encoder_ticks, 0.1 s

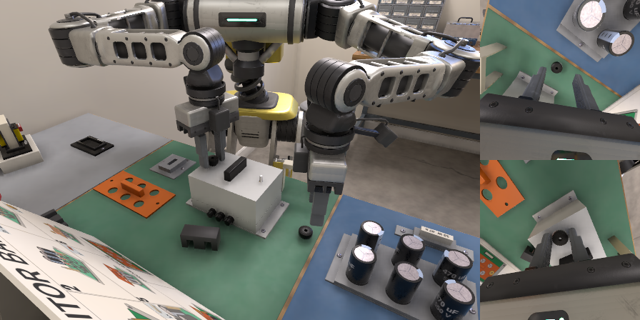R joints 87 16 -88 98 -93 91 -152, 400 -1 100, 0 0 -100, -81 59 0, 30. L joints 74 42 -74 93 -102 96 141, 482 208 78, 0 0 -100, 100 5 0, 46. Torso joints 387. Base. Camera 863 171 408, -82 -20 -54, -22 97 -2
3035,2228,1044,3167,988,3085,321,30,2890,2528,1212,3104,889,3141,3653,46,387,0,0,2048

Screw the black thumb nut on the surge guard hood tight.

3034,2228,1046,3167,987,3086,394,1,2890,2528,1212,3104,889,3141,3653,46,387,0,0,2048
